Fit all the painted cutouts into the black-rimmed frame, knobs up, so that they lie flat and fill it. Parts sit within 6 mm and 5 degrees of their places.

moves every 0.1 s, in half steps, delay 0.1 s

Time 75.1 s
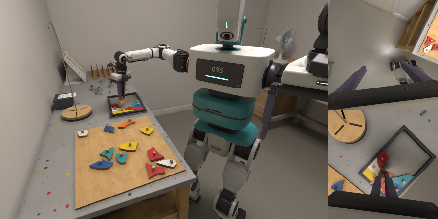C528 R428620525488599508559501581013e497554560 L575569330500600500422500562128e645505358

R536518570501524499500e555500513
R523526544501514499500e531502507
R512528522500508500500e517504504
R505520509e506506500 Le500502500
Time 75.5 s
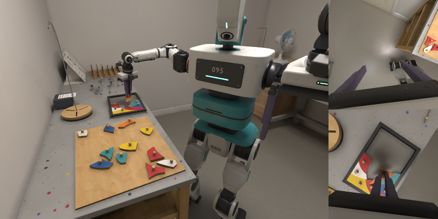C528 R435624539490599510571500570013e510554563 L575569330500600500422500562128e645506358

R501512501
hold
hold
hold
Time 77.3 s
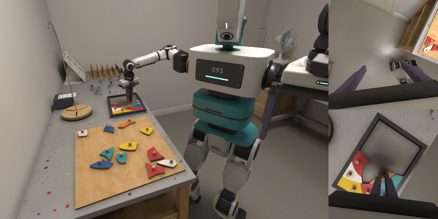C528 R436635539490599511571500570013e510555563 L575569330500600500422500562128e645506358

hold
hold
hold
R501500499500500500514
hold
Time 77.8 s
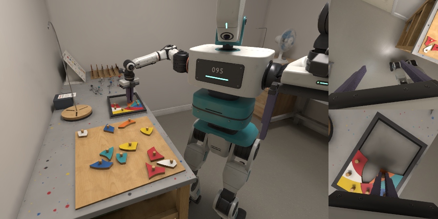C528 R436635539490599511571500570013e510555563 L575569330500600500422500562128e645506358

hold
hold
hold
hold
R500486500e503504500
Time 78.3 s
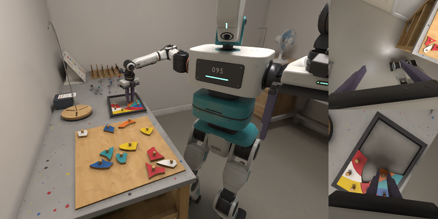C528 R436635539490599511571500570027e510555563 L575569330500600500422500562128e645506358

R500472500e507500502
R499454496e504492502
R499442484e494488500
R497448460499500499500e483490499
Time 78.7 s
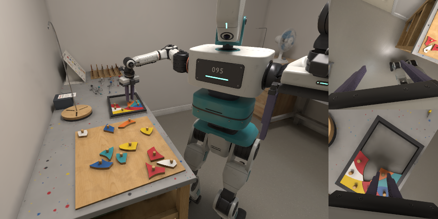C528 R436629539489599511571500570027e511555563 L575569330500600500422500562128e645506358

R497466433e462496494
R497482404497500497500e441500488
R500494380496500496500e423502480
R503500368496500496500e414504472
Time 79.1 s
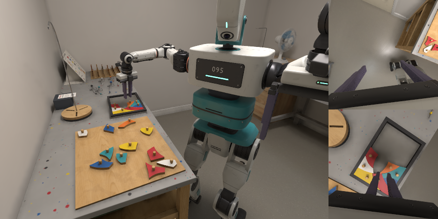C528 R436621525490599509571500570027e503554562 L575569330500600500422500562128e645505358

R506500366496500496500
R511500365
R515500363495500497500
R519500365495500497500
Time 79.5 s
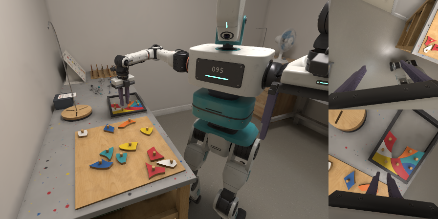C528 R437621496493599508571500570027e483554554 L575569330500600500422500562128e645505358

R523500367496500496500
R527500366496500496500
R530500366495500497500
R534500370495500497500
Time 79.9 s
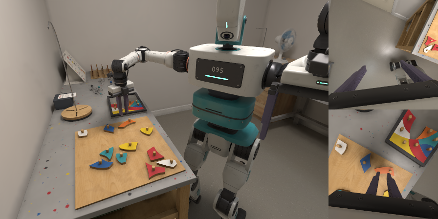C528 R442621466496600505571499570027e462553536 L575569330500600500422500562128e645505358

R538500372495500497500e441498392 Le500500500
R541498375495500497500e451494391
R541498383495500497500
R537502406
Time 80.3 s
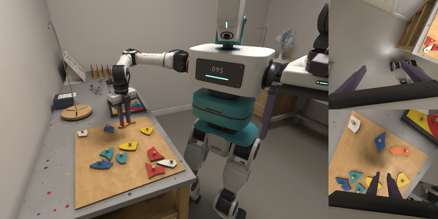C528 R450621438498600502571499570027e449553512 L575569330500600500422500562128e645505358

R530508428496498498500
R520520453
R510530472
R505532488
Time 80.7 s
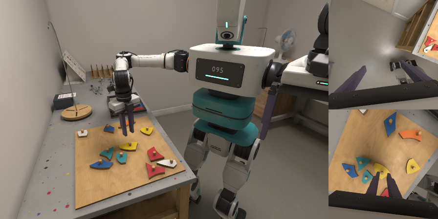C528 R457623422500600501571500570027e445554496 L575569330500600500422500562128e645505358

R502530496
R500522500
R500512500
R499504501
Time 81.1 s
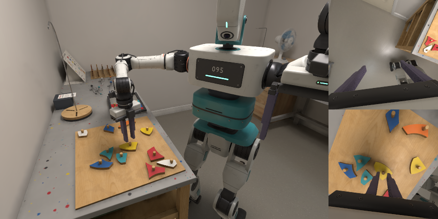C528 R458629420500600500571500570027e445556494 L575569330500600500422500562128e645505358

R499502501
hold
hold
R499510501
